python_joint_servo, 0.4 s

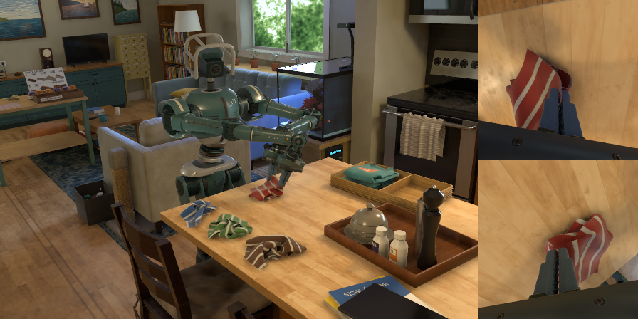R joints 86 -23 -98 15 91 -106 -124, 523 22 62, -24 -29 -93, -27 -90 35, 4. L joints 74 38 -83 110 83 -68 55, 419 39 49, 3 -41 -91, 28 88 -38, 3. Torso joints 457. Base. Camera 1977 -1176 843, -78 53 -33, 57 82 -5
right.servo_j([1.502, -0.408, -1.712, 0.258, 1.586, -1.858, -2.162])
right.gripper.move(0.004)
left.servo_j([1.288, 0.657, -1.442, 1.924, 1.450, -1.195, 0.959])
left.gripper.move(0.003)
torso.move(0.457)
base.move(0.000, 0.000, 0.000)

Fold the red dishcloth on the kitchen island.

right.servo_j([1.502, -0.407, -1.712, 0.259, 1.586, -1.858, -2.161])
right.gripper.move(0.020)
left.gripper.move(0.020)
